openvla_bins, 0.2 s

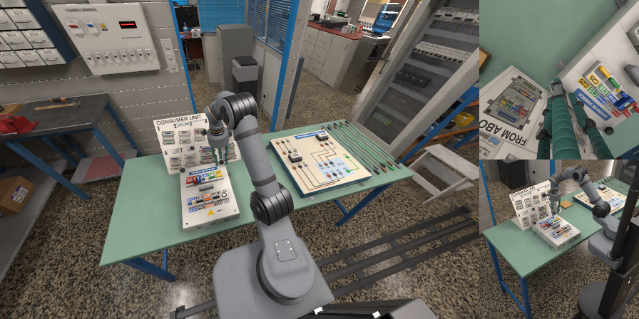R -99 8 891, 1 68 73, 20 72 -67, 42. Base. Camera 737, 0 -68 -73

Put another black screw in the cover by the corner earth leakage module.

128 123 123 128 128 128 84 128 128 128
